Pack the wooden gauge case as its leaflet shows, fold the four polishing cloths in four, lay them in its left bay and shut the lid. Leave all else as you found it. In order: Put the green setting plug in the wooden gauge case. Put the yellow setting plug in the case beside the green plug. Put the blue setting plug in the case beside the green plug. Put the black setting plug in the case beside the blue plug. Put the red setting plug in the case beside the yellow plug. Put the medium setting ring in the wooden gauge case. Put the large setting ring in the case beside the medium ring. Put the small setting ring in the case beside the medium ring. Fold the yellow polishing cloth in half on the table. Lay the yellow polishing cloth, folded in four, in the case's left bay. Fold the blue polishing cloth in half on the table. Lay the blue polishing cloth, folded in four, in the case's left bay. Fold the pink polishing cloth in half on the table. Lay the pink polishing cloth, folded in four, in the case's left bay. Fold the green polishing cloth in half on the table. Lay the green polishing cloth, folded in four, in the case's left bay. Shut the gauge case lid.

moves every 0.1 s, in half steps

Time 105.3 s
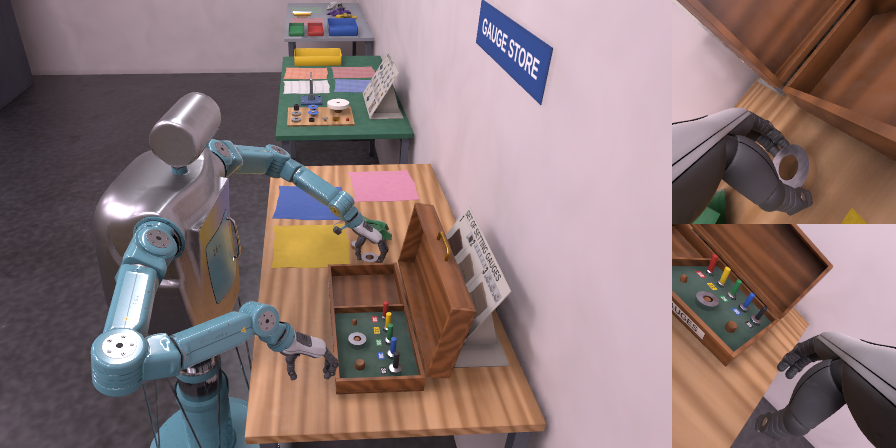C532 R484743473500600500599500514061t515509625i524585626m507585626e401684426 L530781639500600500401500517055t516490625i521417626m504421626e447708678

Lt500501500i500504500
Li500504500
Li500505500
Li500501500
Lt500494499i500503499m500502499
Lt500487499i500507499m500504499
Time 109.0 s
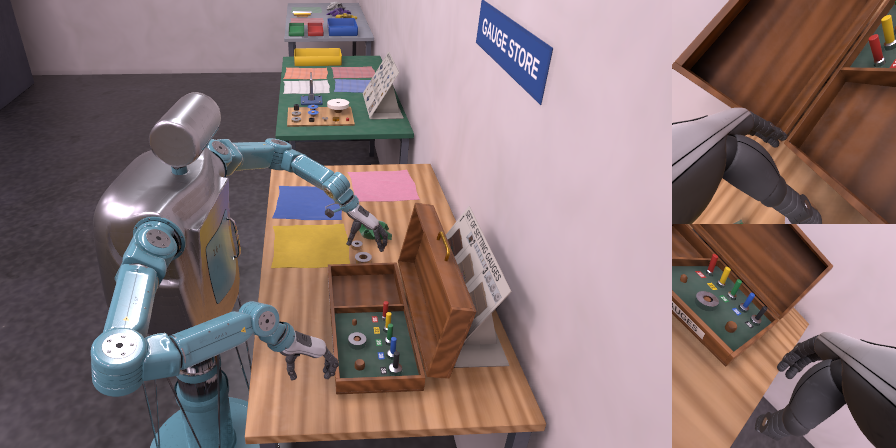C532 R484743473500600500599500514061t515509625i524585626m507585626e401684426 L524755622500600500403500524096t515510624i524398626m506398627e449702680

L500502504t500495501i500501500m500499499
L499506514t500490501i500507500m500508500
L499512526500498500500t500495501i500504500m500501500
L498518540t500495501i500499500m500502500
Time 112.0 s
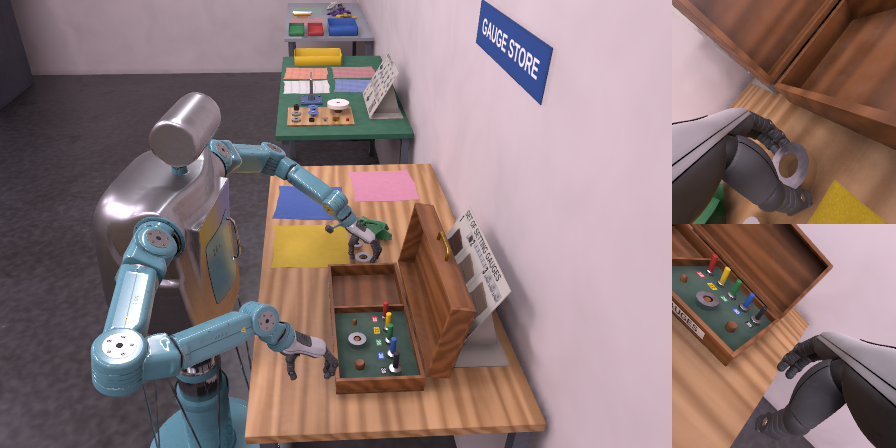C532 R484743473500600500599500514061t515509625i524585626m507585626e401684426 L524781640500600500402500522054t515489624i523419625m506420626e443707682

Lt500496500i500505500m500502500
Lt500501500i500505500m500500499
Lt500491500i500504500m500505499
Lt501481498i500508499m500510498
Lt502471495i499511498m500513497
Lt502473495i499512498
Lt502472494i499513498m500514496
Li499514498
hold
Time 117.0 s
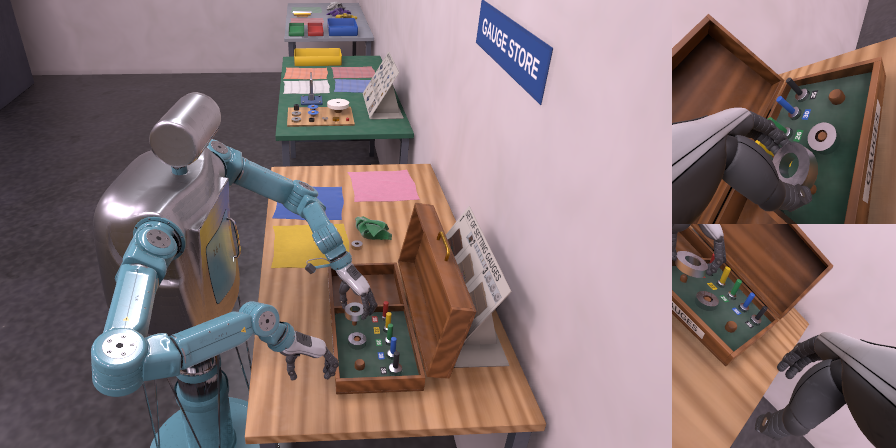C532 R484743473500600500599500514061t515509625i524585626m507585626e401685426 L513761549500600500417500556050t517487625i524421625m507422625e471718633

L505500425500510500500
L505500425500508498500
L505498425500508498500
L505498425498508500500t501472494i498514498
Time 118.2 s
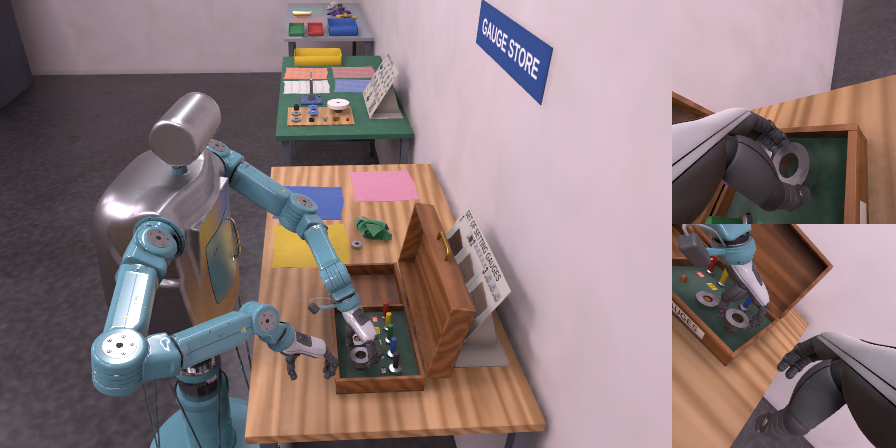C532 R484743473500600500599500514061t515509625i524585626m507585626e401684426 L516768511500600500426500568050t516487625i524421625m507422625e472710595

hold
hold
Lt500473494m500514497
hold
L498500502
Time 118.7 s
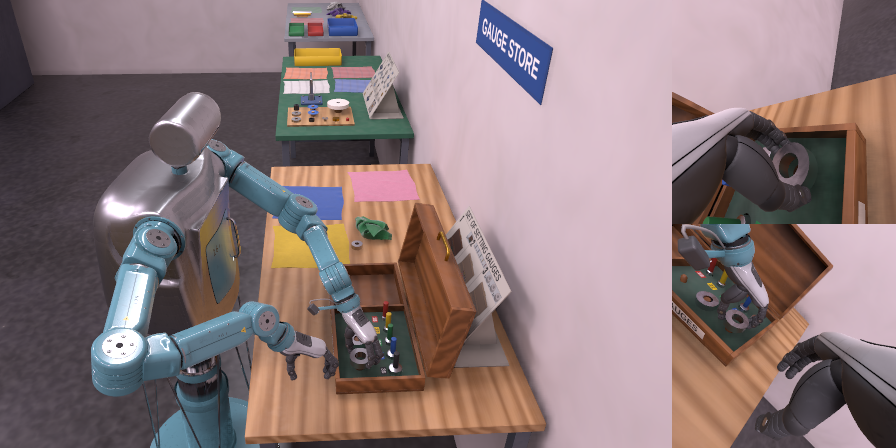C532 R484743473500600500599500514061t515509625i524585626m507585626e401684426 L516768511500600499426501568050t516487624i524421625m507422625e472710595

L496502504502500500500
L496504504
L498506500
L498508500
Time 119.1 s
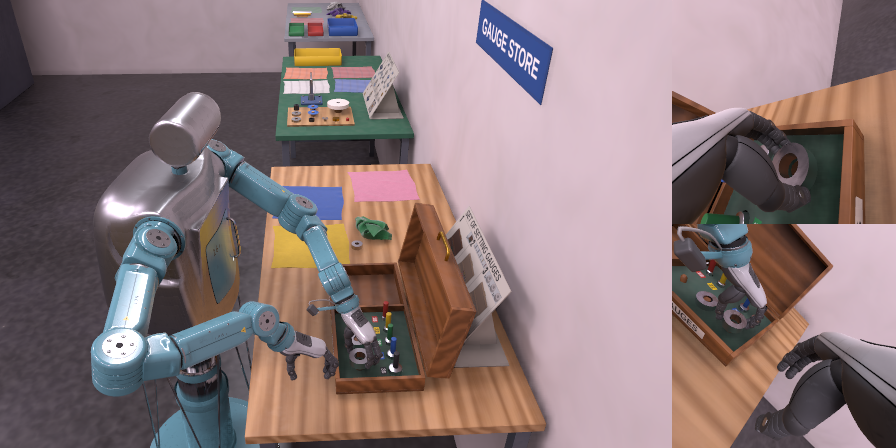C532 R484743473500600500599500514061t515509625i524585626m507585626e401684426 L515770511501600500426500568050t515487624i524421625m507422625e471711595

L498508500
L500510500
L500510500
L500510500
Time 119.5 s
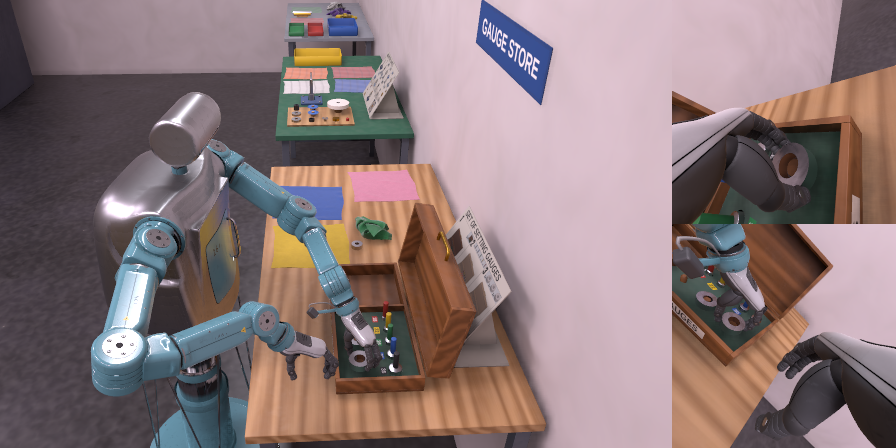C532 R484743473500600500599500514061t515509625i524585626m507585626e401684426 L515772511501600500426500568050t515487624i524421625m507422625e471712595

L500508500
L500508500
L500506500
L500504500
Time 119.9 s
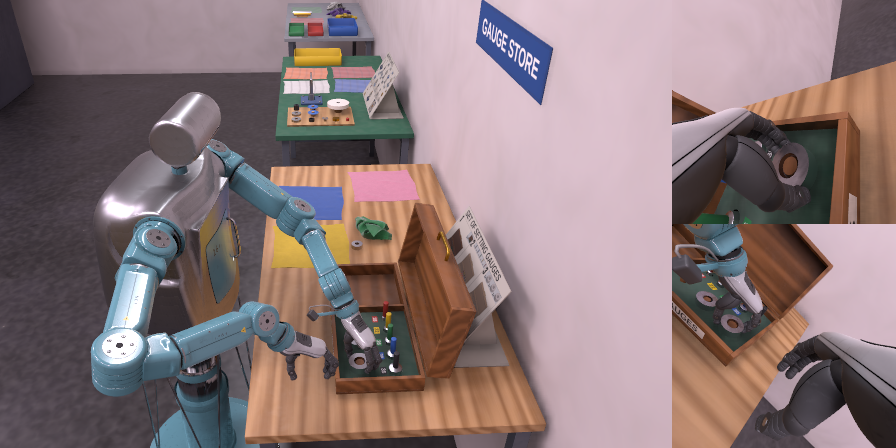C532 R484743473500600500599500514061t515509625i524585626m507585626e401684426 L515774511500600500426500568050t515487624i524421625m507422625e470713594

L500504500
hold
hold
L500498500
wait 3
L500500500t502476496i499511498m500512497
Lt501490499i499505500m500505499
Lt500501500i500499500m500499500
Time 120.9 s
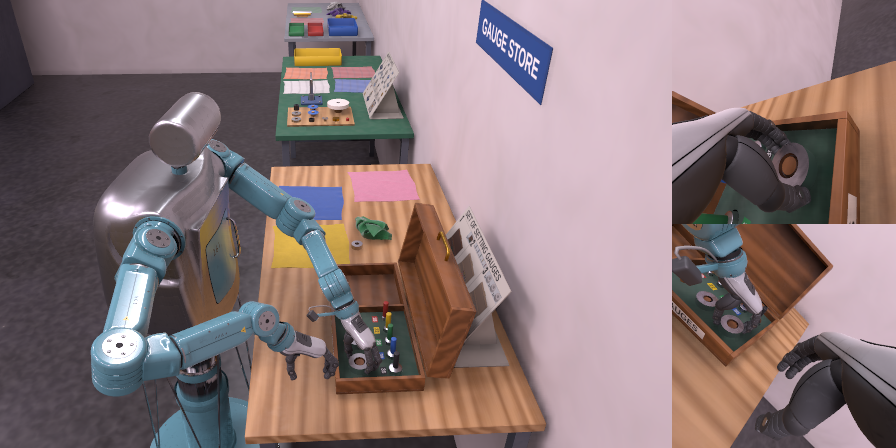C532 R484743473500600500599500514061t515509625i524585626m507585626e401684426 L515774511501600500426500568052t515488624i524420626m507421625e470713594

Lt500501500i500499500m500499500
Lt500501500i500498500m500498500
Lt500502500i500498500m500498500
Lt500504500i500496500m500495500
Lt500509500i500491500m500491500
Lt500507500m500491500
Lt500504500i500495500m500494500
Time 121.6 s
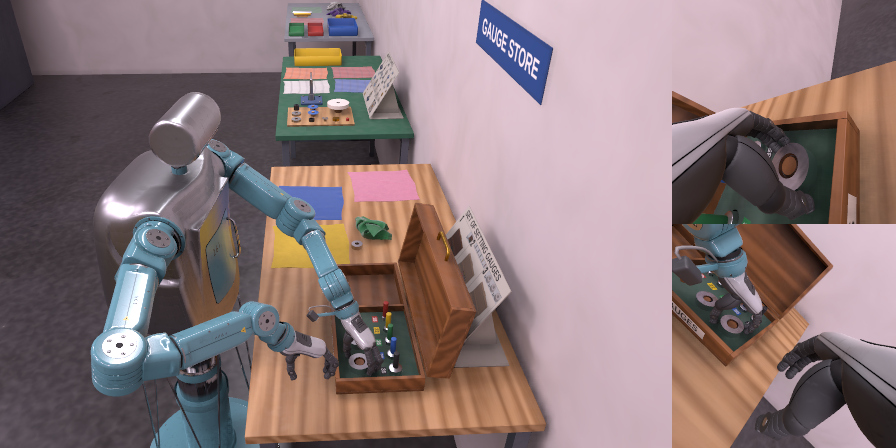C532 R484743473500600500599500514061t515509625i524585626m507585626e401684426 L515774511501600500426500568069t515496625i524412626m507412626e470713594

hold
L500486500
L500466500e515480509
L501442506e526462520
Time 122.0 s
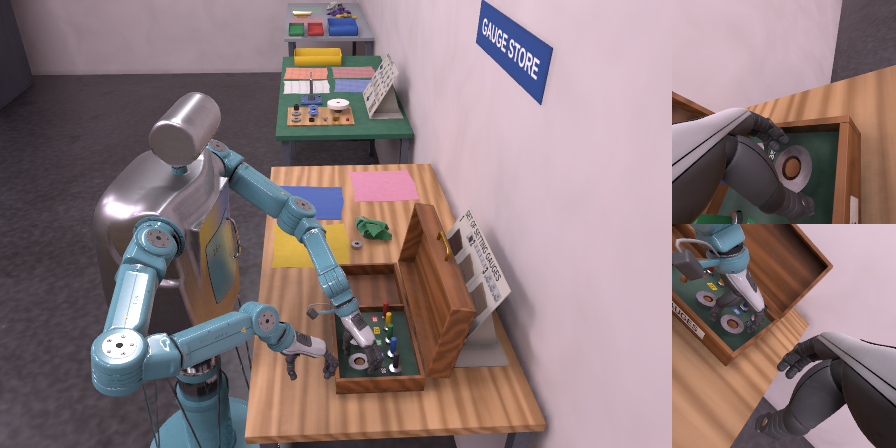C532 R484743473500600500599500514061t515509625i524585626m507585626e401684426 L515771511501600500426500568071t515497624i524410626m507410625e471711595

L499430510e529458525
L499448510
L498478504500500502500t500499500
hold
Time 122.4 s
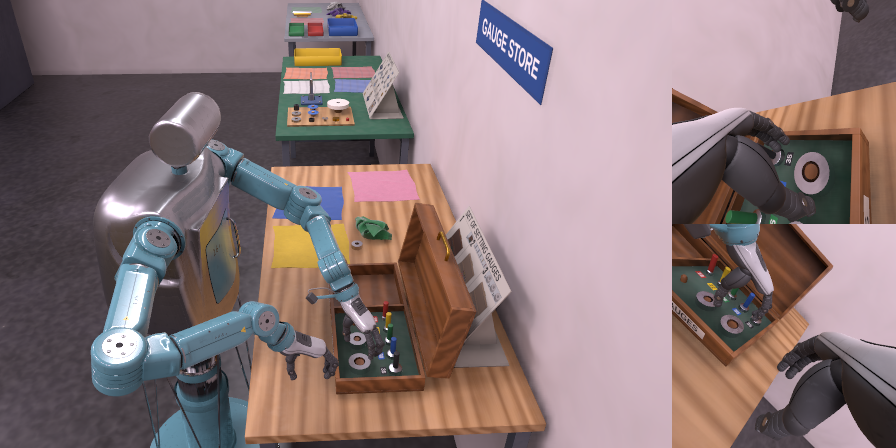C532 R484743473500600500599500514061t515509625i524585626m507585626e401684426 L515761513500600500426500568071t515497624i524410626m507410625e475705599

hold
hold
L499490530t500496500i500503500m500504500
L496482561500502500500t500495500i500504500m500505500
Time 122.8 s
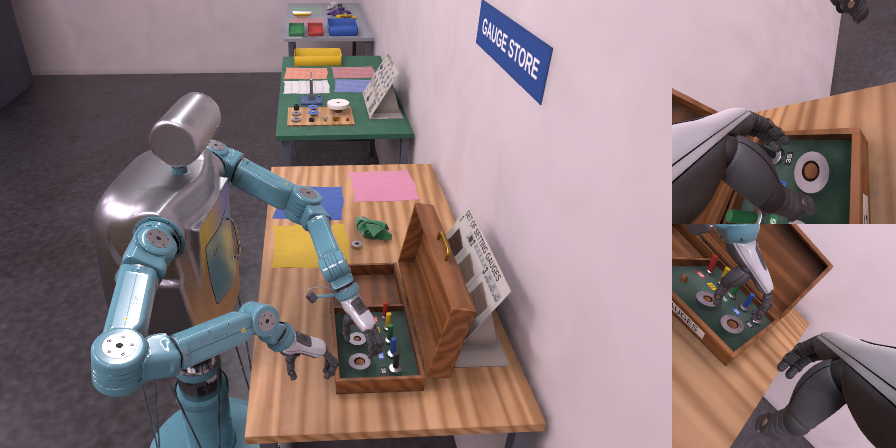C532 R484743473500600501599499514061t515509625i524585626m507585626e401684426 L515760515500600500426500568070t515496624i524411626m507410626e476705601

L494484583
L491492591500502502500t500496500i500504500m500504500
L491498593500502502500t500494500
L491500593500504502500t500499500i500501500e499496597
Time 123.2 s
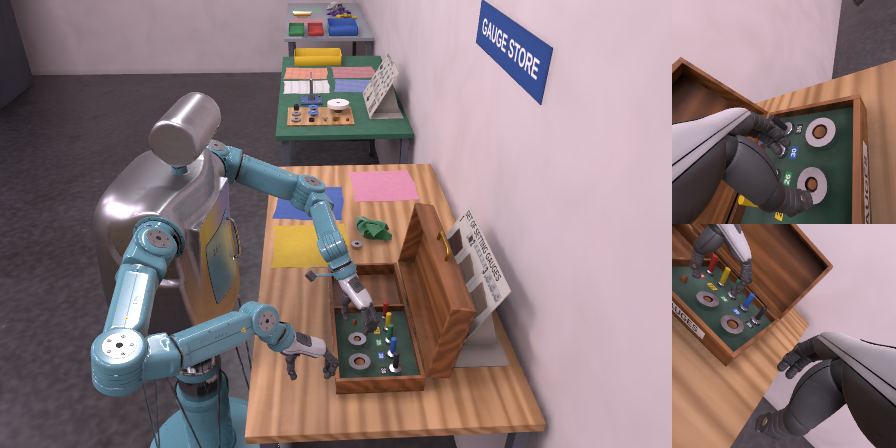C532 R484743473500600501599499514061t515509625i524585626m507585626e401684426 L513758533500600500427500569059t515490624i524416626m507416626e478706621

L491498593t500495500i500502500m500503500e493492595
L491496595t500501500i500501500m499500500e489488592
L489498595500502502500
L491498593m500499500
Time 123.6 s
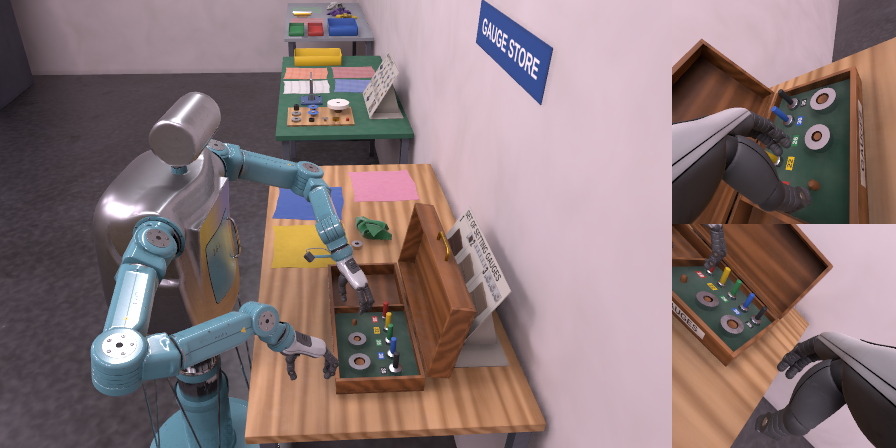C532 R484743473500600501599499514061t515509625i524585626m507585626e401684426 L512757551500600500428500570055t515488624i524417626m506417626e476705641

L491498593500504500500
L493498593
L497498593502504502500
L501500594502506502500
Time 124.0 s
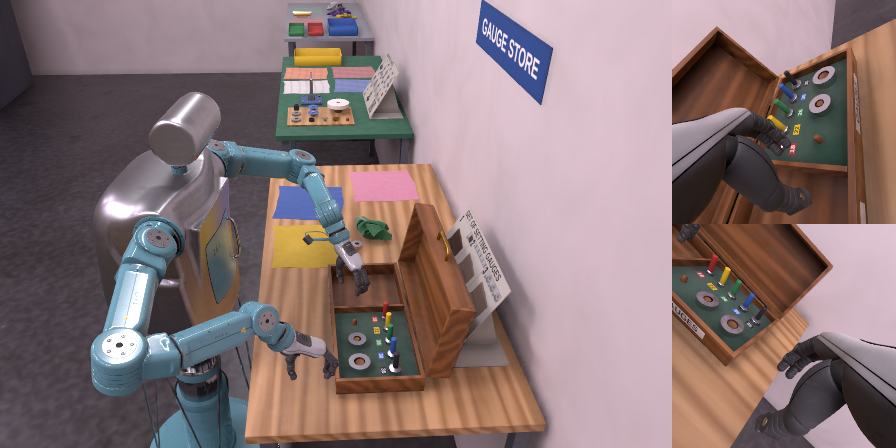C532 R484743473500600501599499514061t515509625i524585626m507585626e401684426 L510757573500600500430500572057t515489624i524417626m507417626e469702659

L505502594500508500500
L507504594500510500500
L509504594500512502500e459470556
L511502593500512502500e461468550
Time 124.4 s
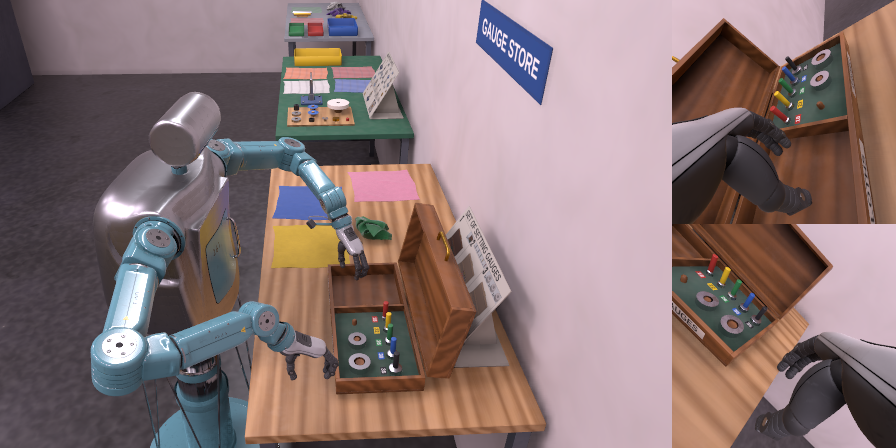C532 R484743473500600501599499514061t515509625i524585626m507585626e401684426 L511757590500600500435500576057t515489624i524417626m507417626e460697673

L511502593500510500500
L511504595500510500500
L511504595500512500500
L511502593500512500500
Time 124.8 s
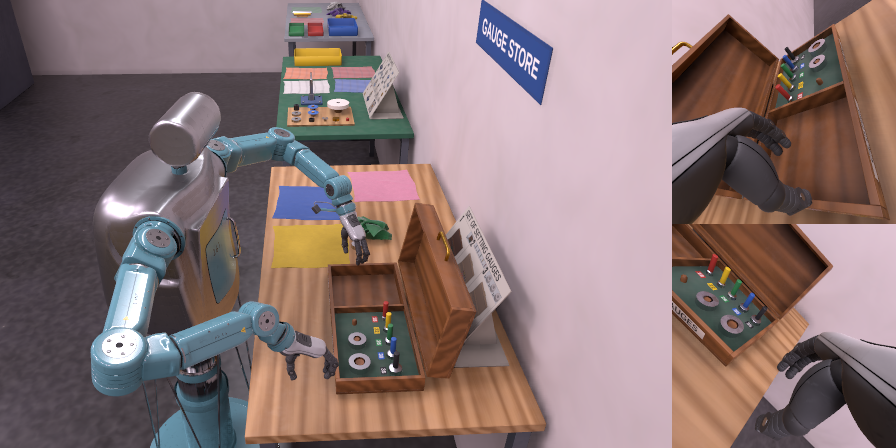C532 R484743473500600500599499514061t515509625i524585626m507585626e401684426 L514758612499600499442500581057t515489624i524417626m507417626e451693681

L509502594502512500500
L509504594502512500500
L509504594500512500500
L511502593500510500500
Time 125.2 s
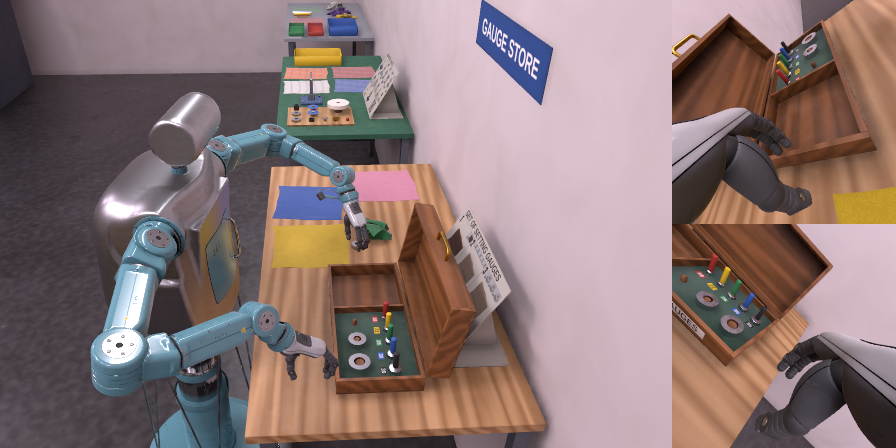C532 R484743473500600500599499514061t515509625i524585626m507585626e401684426 L516758630500600500448500585057t515489624i524417626m507417626e445692685

L511504593500510500500
L511504591502512500500
L510510587502512500500
L510518579500512500500e511504493
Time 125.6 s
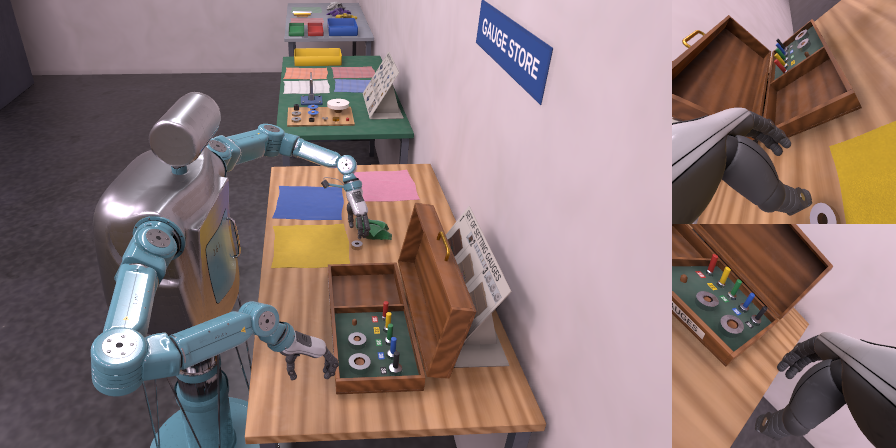C532 R484743473500600500599499514061t515509625i524585626m507585626e401684426 L518759651500600500456500590057t515489624i524417626m507417626e443692686

L506542560
L504562538
L500582518
L499586508502500500500
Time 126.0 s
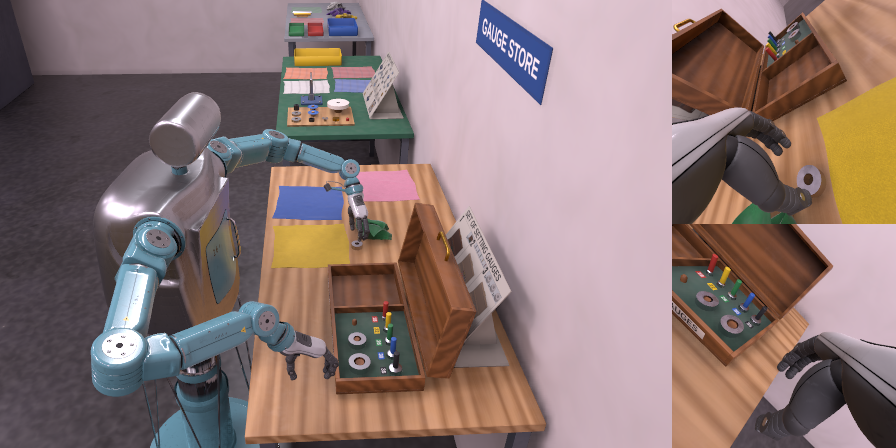C532 R484743473500600500599500514061t515509625i524585626m507585626e401684426 L519769660499600499459501591057t515489624i524417626m507417626e447697683

L500570504
L500544502
L500520500
hold
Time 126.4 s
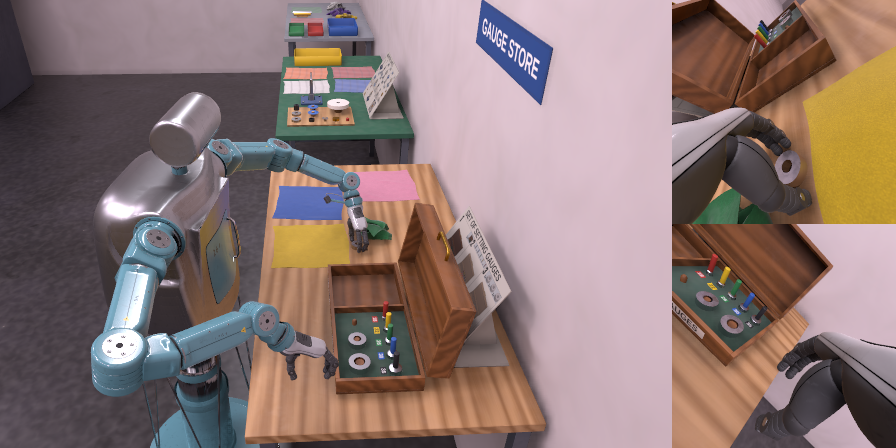C532 R484743473500600500599500514061t515509625i524585626m507585626e401684426 L519782661499600500459500591057t515489624i524417626m507417625e449703679

hold
L500498502
L502496504502502500500
hold
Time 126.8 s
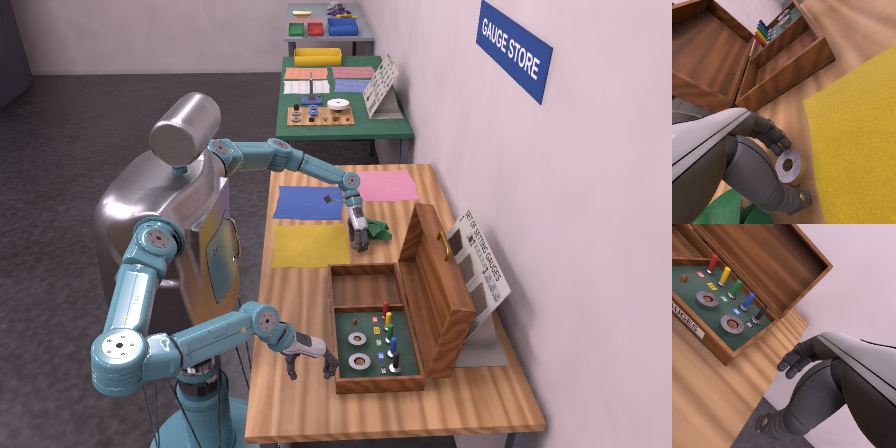C532 R484743473500600500599500514061t515509625i524585626m507585626e401684426 L519781662500600501459499591057t515489624i524417626m507417626e449703679

hold
hold
Lt500495500i500505500m500505500
hold
Lm500505500
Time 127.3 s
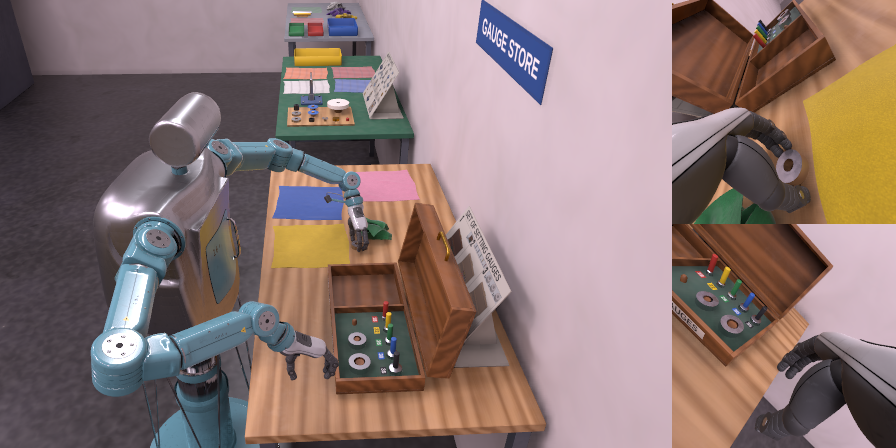C532 R484743473500600500599500514061t515509625i524585626m507585626e401684426 L519781662500600501459499591050t515486624i524421626m507421626e449703679

Lt500496500i500505500m500506500
Lt500496500i500506500m500506500
Lt500496500m500506500
Lt500496500i500506500m500506500
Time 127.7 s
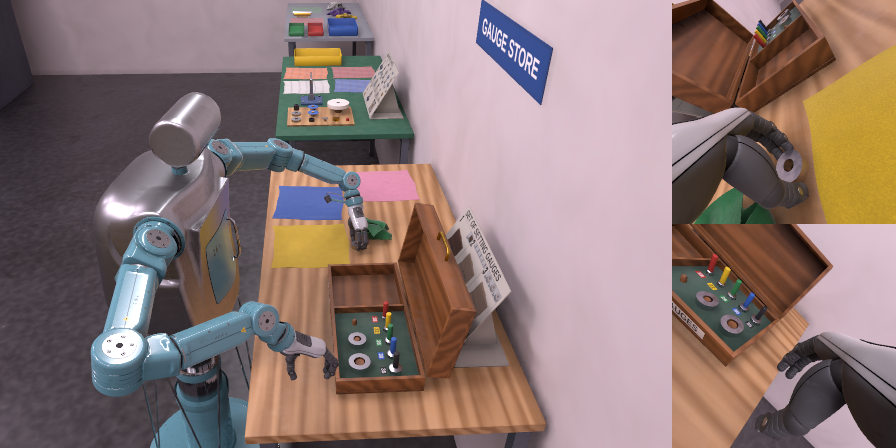C532 R484743473500600500599500514061t515509625i524585626m507585626e401684426 L519781661500600501459499591039t515482625i524427626m507427626e449703679

Lt500496500i500506500m500506500
Lt500496500i500506500m500506500
Lt500499500i500502500m500501500
Lt500491498i499504499m500504498
Lt501483496i499507498m499507497
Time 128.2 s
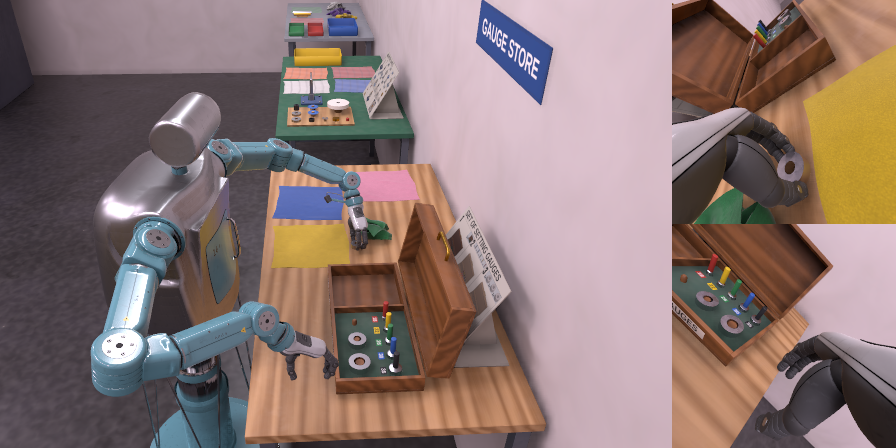C532 R484743473500600500599500514061t515509625i524585626m507585626e401684426 L519781662500600501459499591035t515480625i524431626m507431626e449703679

Lt502478494i498510497m499510496
hold
Lt501479495i499512497m500511496
hold
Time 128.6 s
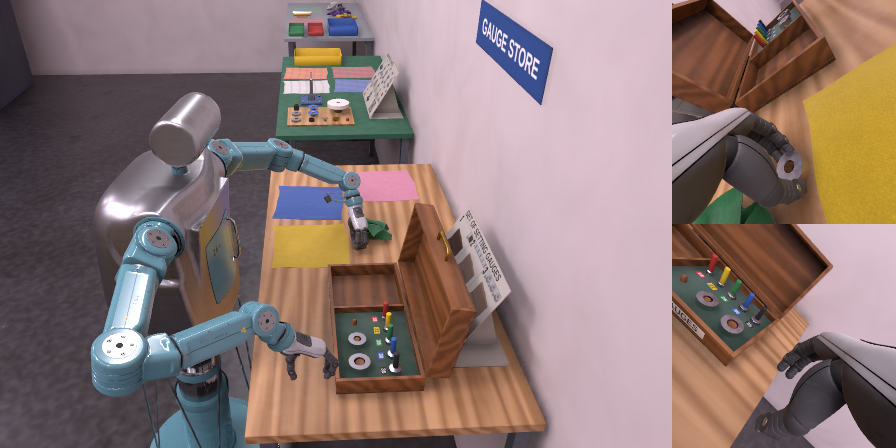C532 R484743473500600500599500514061t515509625i524585626m507585626e401684426 L519781662500600501459499591032t516478624i524431626m506431625e449703679

hold
hold
L500488500
L498474498
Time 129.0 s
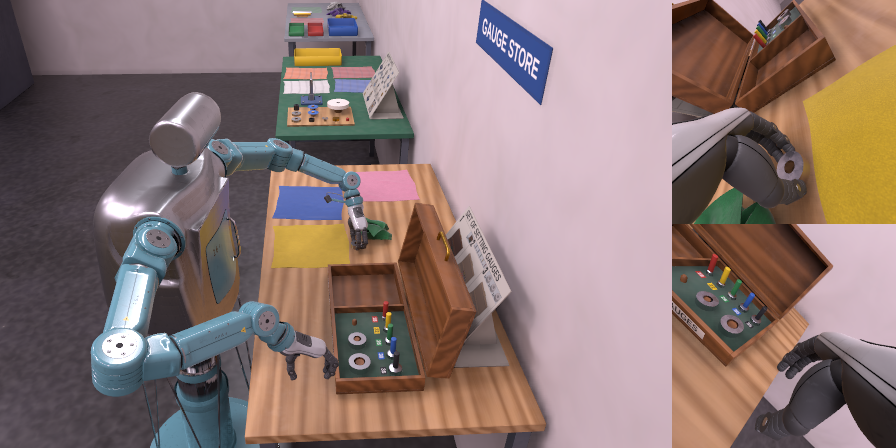C532 R484743473500600500599500514061t515509625i524585626m507585626e401685426 L519781661500600501459499591032t515478624i525431625m506432625e449702680

L498448496
L495430494
L495428490
L494438482500498500500
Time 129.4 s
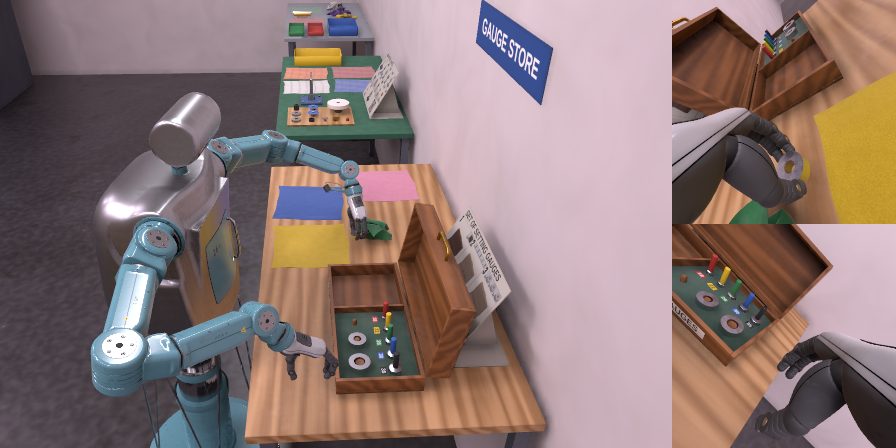C532 R484743473500600500599500514061t515509625i524585626m507585626e401684426 L518768660500600501459499591032t515478624i525431625m506432625e445696684

L495454468498494500500e485468515
L496468456498490500500e487476511
L495482444500486500500
L494494434500484500500
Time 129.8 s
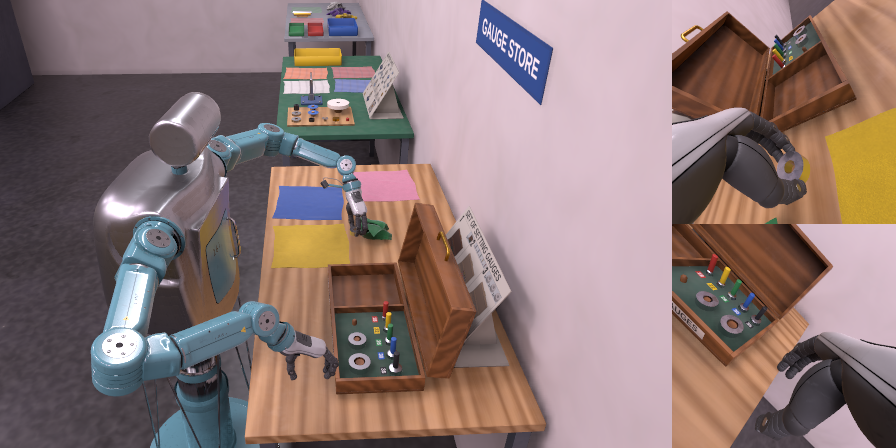C532 R484743473500600500599499514061t515509625i524585626m507585626e401684426 L517761652500600501453499588032t515478624i525431625m506432625e443692687

L493498430498484500500
L495500428498484500500
L495498428500484500500
L495498428500484500500
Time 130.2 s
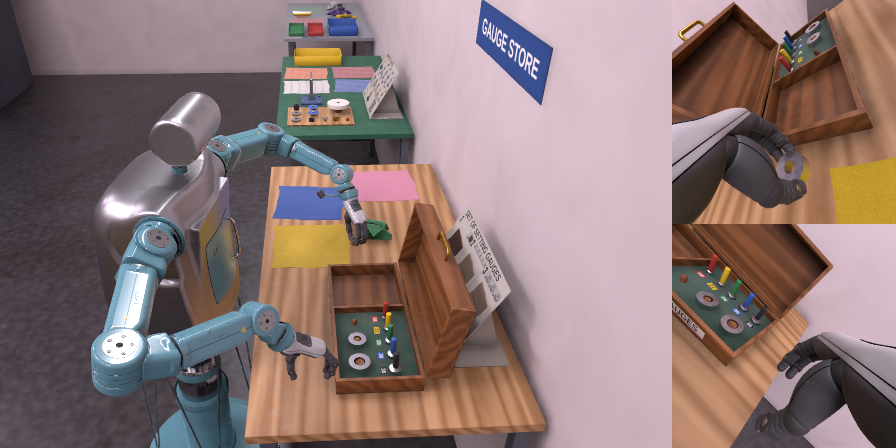C532 R484743473500600500599500514061t515509625i524585626m507585626e401684426 L516761637500600501443499582032t515478624i525431625m506432625e443691687

L493498428498484500500
L495498428498484498500t503479495i498512497
L493500428500484500500
L493500428500484500500e528504481
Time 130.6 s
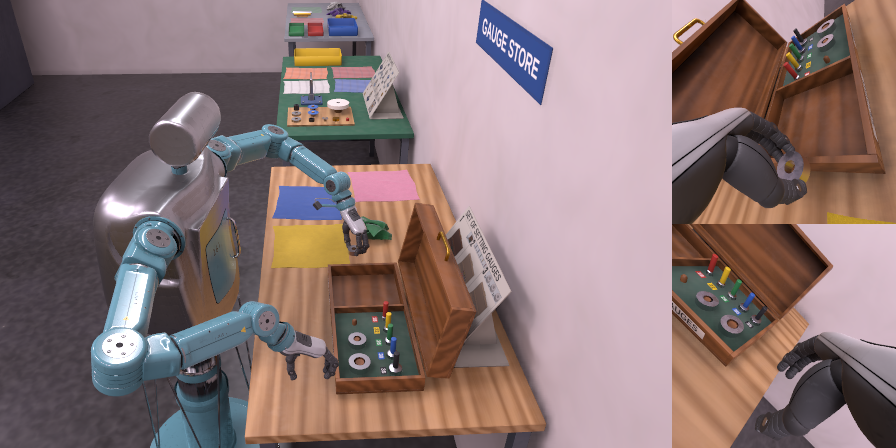C532 R484743473500600500599500514061t515509625i524585626m507585626e401684426 L515761622500600500434500575032t516478624i524431625m506432625e447693684

L495500428498484500500
L495498428498484500500
L493500430500484500500
L495498430500484500500
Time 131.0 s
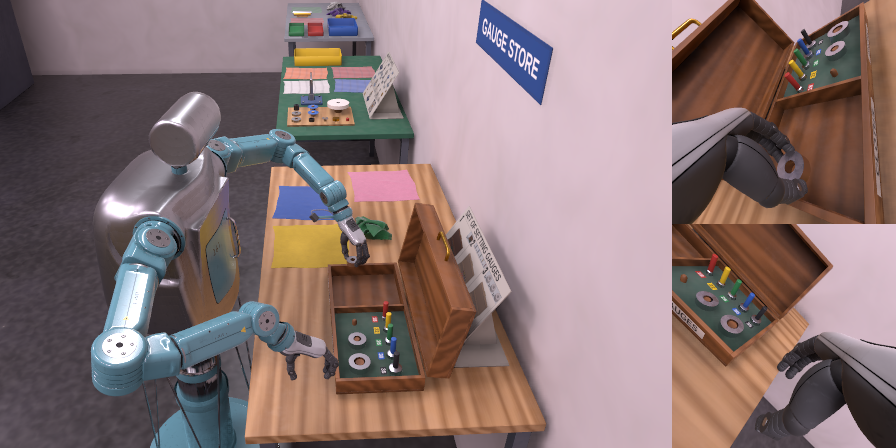C532 R484743473500600500599500514061t515509625i524585626m507585626e401684426 L513761607500600500426500567032t516479624i524431625m506432625e453695679

L495498428500484500500
L495498428500484500500
L495500428500484500500
L495500428498484498500
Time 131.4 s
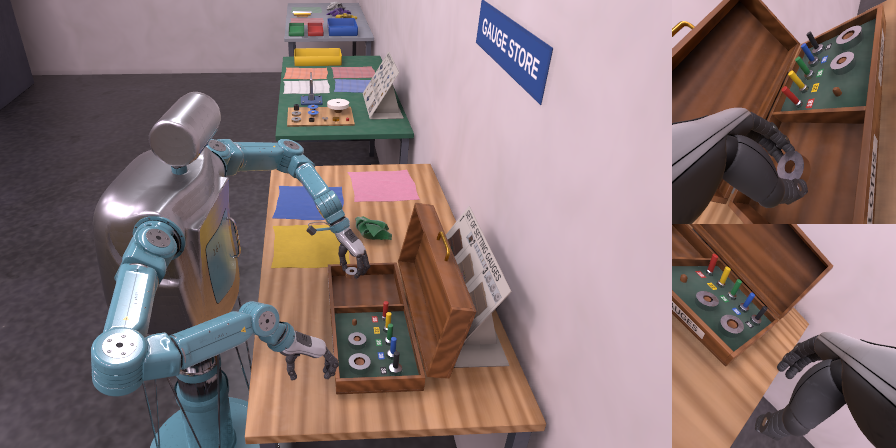C532 R484743473500600500599500514061t515509625i524585626m507585626e401684426 L512761592500600500419500558032t516479624i524431625m506432625e460701671

L497500428498486498500e537520448
L499502430500490500500t501478495m500509497
L503502429500492500500
L503500429500492500500
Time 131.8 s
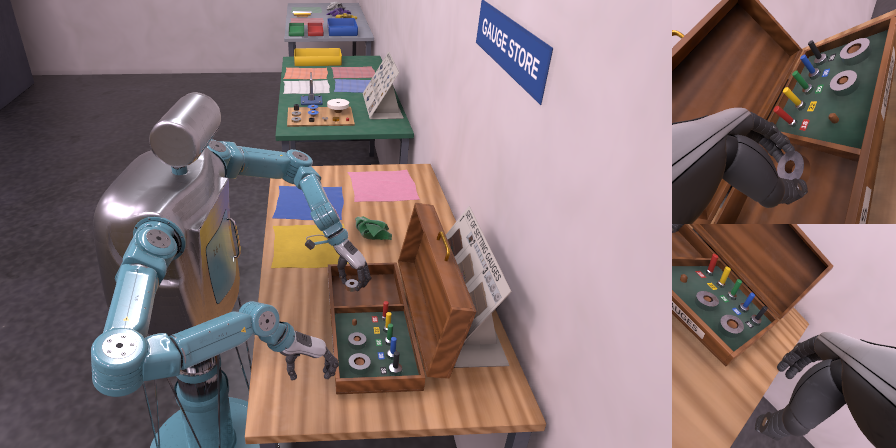C532 R484743473500600500599500514061t515509625i524585626m507585626e401685426 L512761577500600500414500551032t516478624i524431625m507432625e468705659

L503500429500492500500
L505502429500492500500
L505506425500492500500
L505508425500492500500
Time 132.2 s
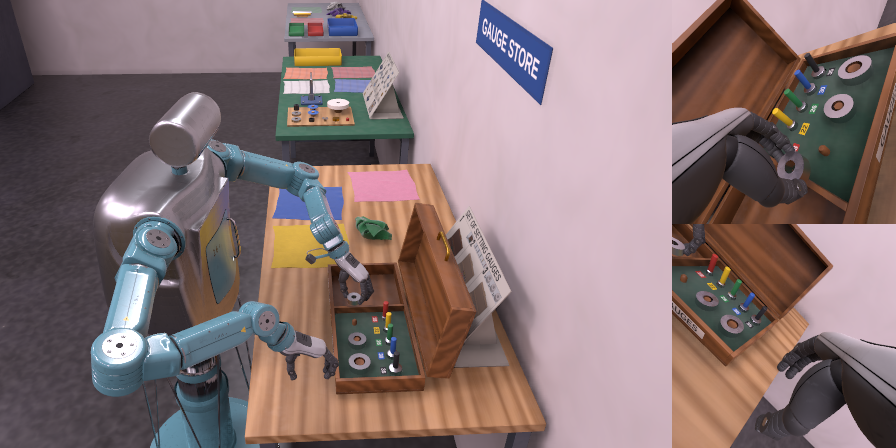C532 R484743473500600500599500514061t515509625i524585626m507585626e401685426 L513762564500600500412500547032t516478624i524431625m507432625e473710644

L502516441500494500500e512510439
L502526462500496498500
L500528482
L499526492
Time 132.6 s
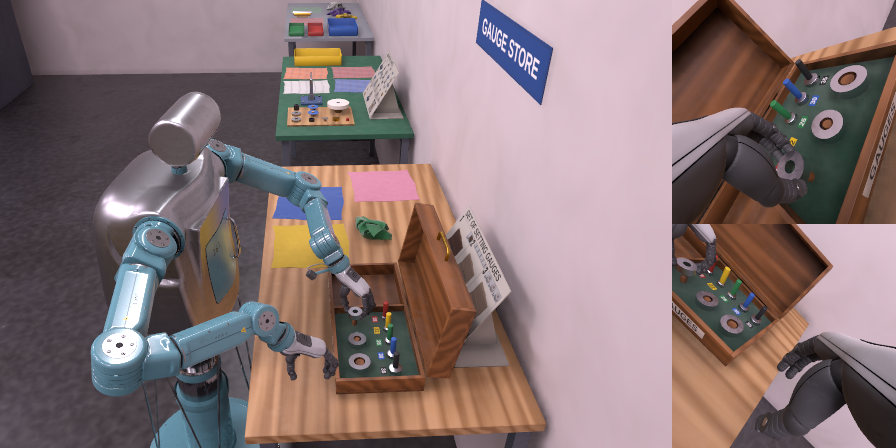C532 R484743473500600500599500514061t515509625i524585626m507585626e401684426 L514767552500600500410500543032t516478624i524431625m507432625e474712635

L500514498
hold
hold
hold
L500500502500500502500
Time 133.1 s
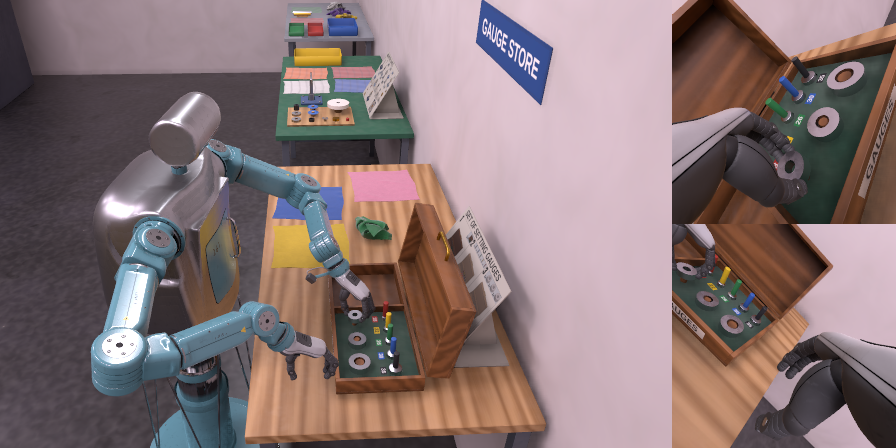C532 R484743473500600500599500514061t515509625i524585626m507585626e401684426 L514769552501600500410501543032t516478624i524431625m507432625e474713634

L502502504
L502506504
L500508502
L500510500
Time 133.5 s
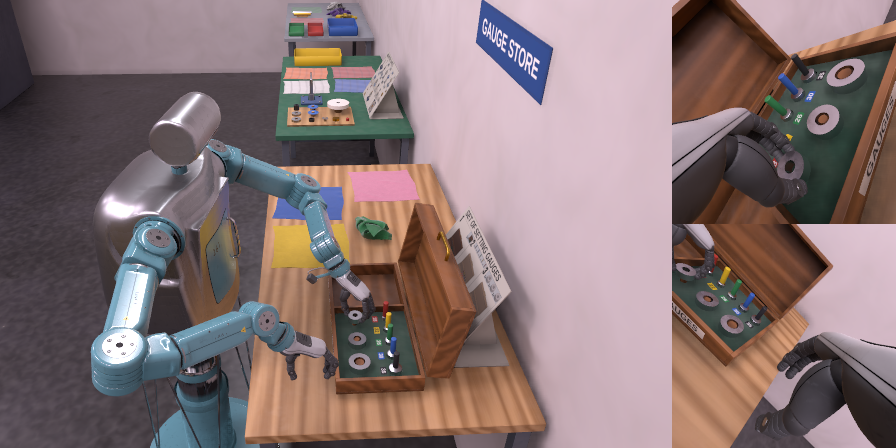C532 R484743473500600500599500514061t515509625i524585626m507585626e401684426 L514770553500600500410500543032t516478624i524431625m507432625e473714634

L500510500
L500512500
L500510500
L500510500
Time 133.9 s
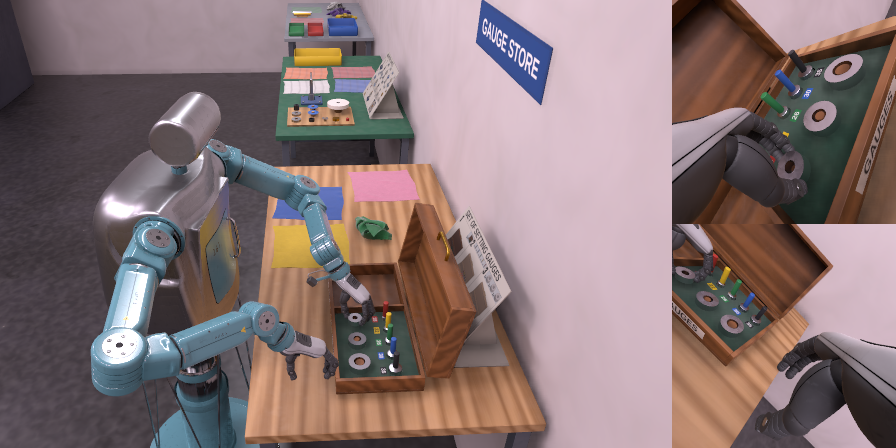C532 R484743473500600500599500514061t515509625i524585626m507585626e401684426 L514772553500600500410500543032t516478624i524431625m507432625e473715634

L500510500
L500508500
L500506500
L500506500
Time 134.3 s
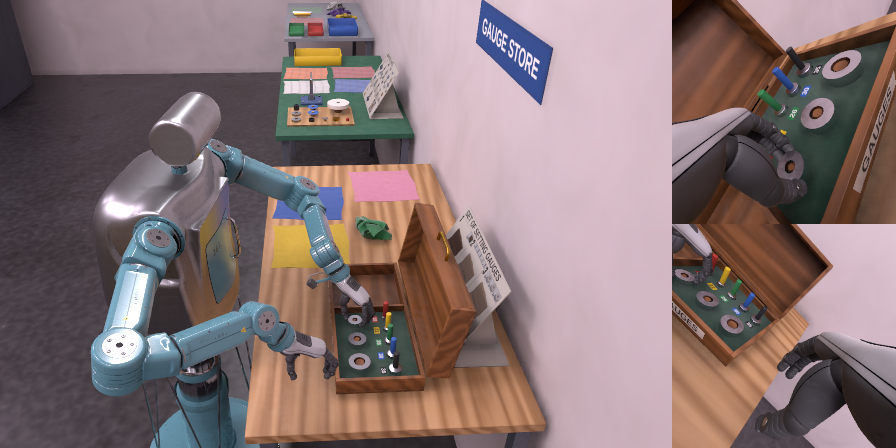C532 R484743473500600500599500514061t515509625i524585626m507585626e401684426 L514774553500600500410500543032t516478624i524431625m507432625e472716634

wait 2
L500504500t500484496i498509498m499507498
Lt500494499i499503499m500502499
Lt500501500i500499500m500499500
Lt500501500
Lt500502500i500498500m500498500
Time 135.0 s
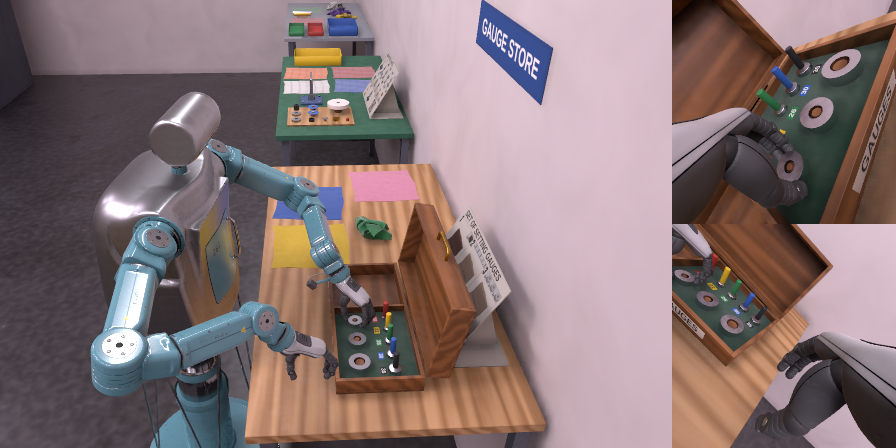C532 R484743473500600500599500514061t515509625i524585626m507585626e401684426 L514775553500600500410500543035t515480624i524430626m507431625e472716634

Lt500502500i500498500m500498500
Lt500505500i500493500m500493500
Lt500508500i500488500m500489500
Lt500505500i500487500m500491500
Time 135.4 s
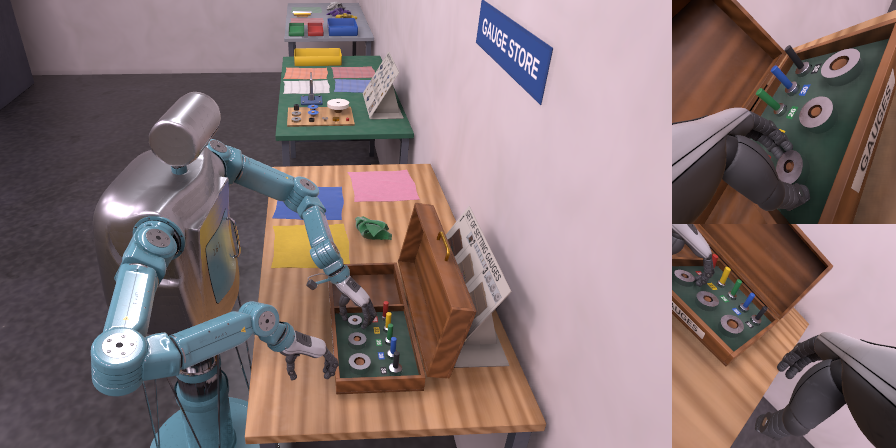C532 R484743473500600500599500514061t515509625i524585626m507585626e401684426 L514775553500600500410500543049t515486624i524421626m507423625e472716634

Li499490499m500494500
Li500498500m500497500
Li500503500
L500496500
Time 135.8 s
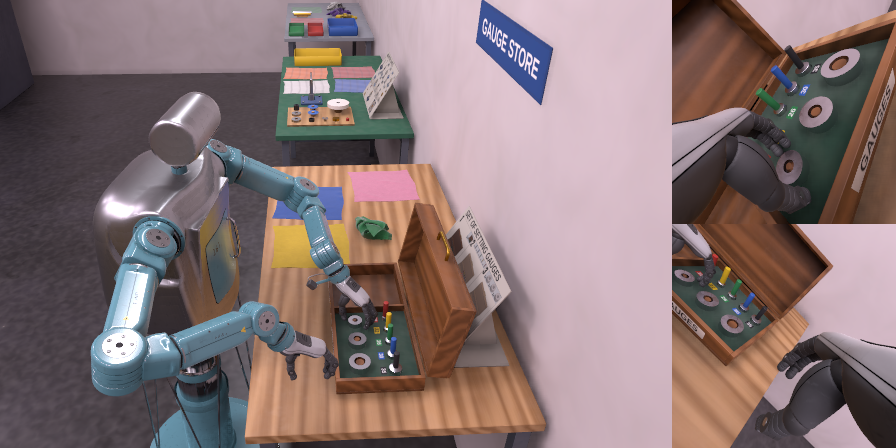C532 R484743473500600500599500514061t515509625i524585626m507585626e401684426 L514775553500600500410500543054t515487624i524417625m507419625e472716634

L500480500
L500460502
L498442504m500501500e515470511
L497432512t500497500i500503500m500503500e516464517
